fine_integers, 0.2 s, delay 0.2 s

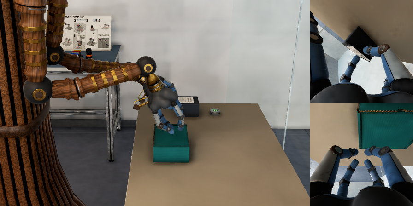R 559 -93 964, 42 0 -91, 63 71 30, 34, tips 0 -27 179, 26 0 179, 0 27 179, -27 0 179. L 556 439 880, 82 1 -58, -58 -1 -82, 22, tips 0 21 178, 143 0 160, 0 -20 178, -146 0 158. Base. Camera 518 -1684 1702, -3 93 -37, 100 3 0
55934,-9311,96445,10321,25284,2313,3368,0,-2659,17853,2609,15,17853,-5,2670,17853,-2659,1,17872,55594,43858,87979,-16520,16361,-8488,2173,0,2112,17802,14288,15,16045,-1,-2020,17782,-14599,18,15764,0,0,0

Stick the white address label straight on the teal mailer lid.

55953,-9318,96434,10323,25285,2315,3413,0,-2672,17855,2648,14,17870,-5,2709,17870,-2639,1,17884,55552,43842,87955,-16528,16360,-8490,994,0,1486,17863,14639,15,15711,-1,-1402,17897,-14624,18,15781,6,-4,-1
